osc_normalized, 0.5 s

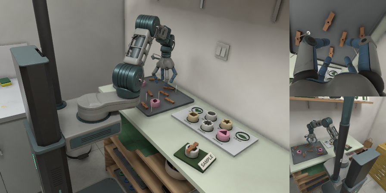R 608 164 117, 0 0 -100, 89 -45 0, 70, tips 0 -44 157, 45 0 157, 0 45 157, -44 0 157. Base. Camera -273 -868 713, 51 72 -47, 82 -57 3

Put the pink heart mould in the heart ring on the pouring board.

[-0.113, 0.730, 0.000, 0.000, 0.000, 0.000, 0.13, 0.000, 0.000, 0.000, 0.000, 0.000, 0.000, 0.000, 0.000, 0.000, 0.000, 0.000, 0.000, 0.000, 0.000, 0.000]
